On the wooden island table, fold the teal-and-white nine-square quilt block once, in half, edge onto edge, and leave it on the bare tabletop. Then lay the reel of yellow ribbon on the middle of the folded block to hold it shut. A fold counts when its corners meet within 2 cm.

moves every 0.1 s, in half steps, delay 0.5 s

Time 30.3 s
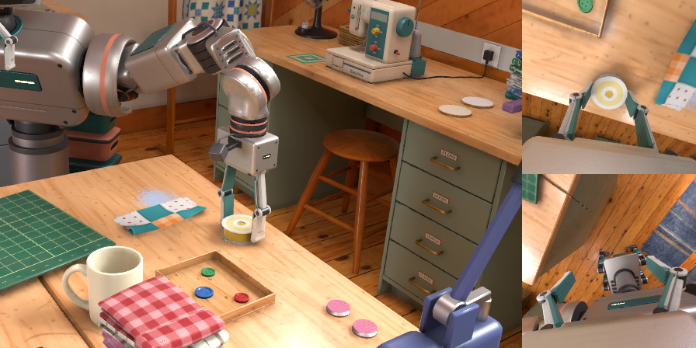C523 R352604613500600500401500515144e273568620 L500646532500600500429500571070e480586614

L368492549
L368502549
L374508546
L399512540
L427512528
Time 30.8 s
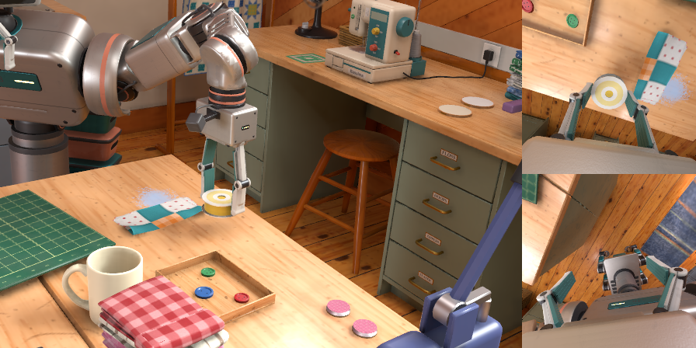C523 R352604613500600500401500515144e273568621 L488635536501600500429501571070e479578619

L457508516e509508505
Le508508502
hold
hold
hold
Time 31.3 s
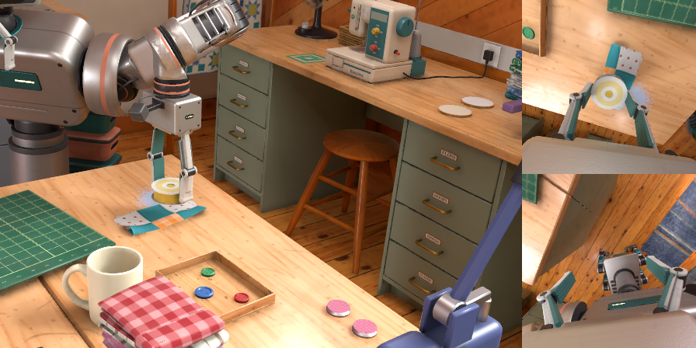C523 R352604613500600500401500515144e273568620 L465635545501600500429501570070e482574627

L499510502
L499522502499500502500
L499534502
L499540502
L500538500
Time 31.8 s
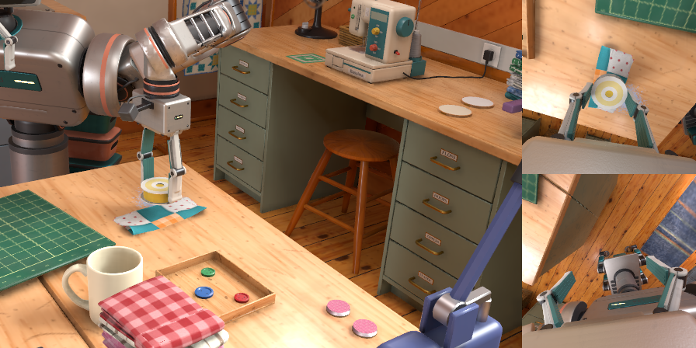C523 R352604613500600500401500515144e273568620 L461636546500600500429500570070e483575627

L500534500
L500528500
L499524502
hold
L500508500
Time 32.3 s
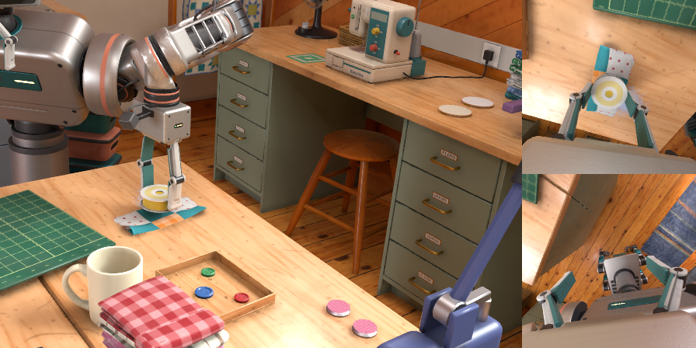C523 R352604613500600500401500515144e273568620 L461641547500600500429500570070e485577627

hold
hold
hold
L500500500500502500521
hold
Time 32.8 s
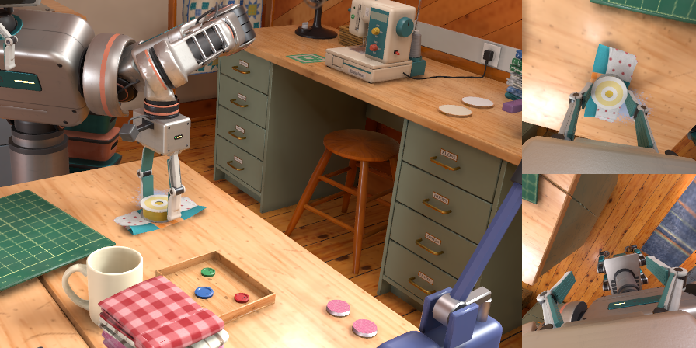C523 R352604613500600500401500515144e273568621 L461646547500600500429500570070e486579627

hold
hold
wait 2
L500492500
L500480500
L500452500
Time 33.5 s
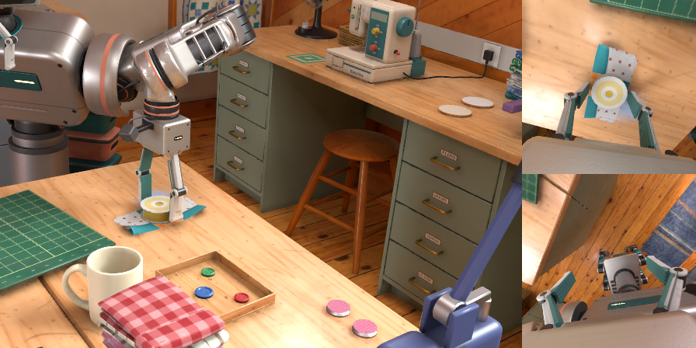C523 R352604613500600500401500515144e273568620 L461646547500600500429500571091e486579627

L500420500
L500392500
L500376500
L500386500e461450502
L500408500
L499440502
